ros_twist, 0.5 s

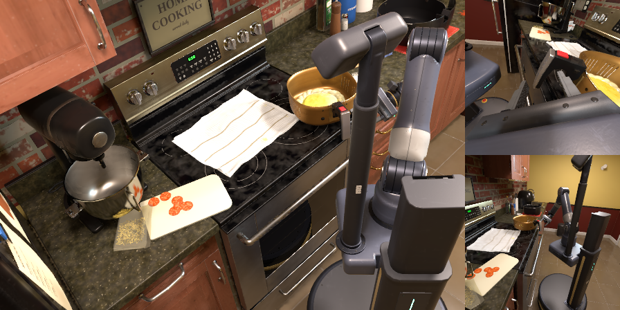R 380 81 1016, -36 88 -30, 75 47 47, 62. Camera -771 302 2010, 70 16 -70, 8 -99 -14

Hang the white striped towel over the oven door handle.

twist: {linear: {x: -0.044, y: 0.008, z: 0.208}, angular: {x: -0.46, y: -0.09, z: 0.02}}
gripper: {position: 0.050}
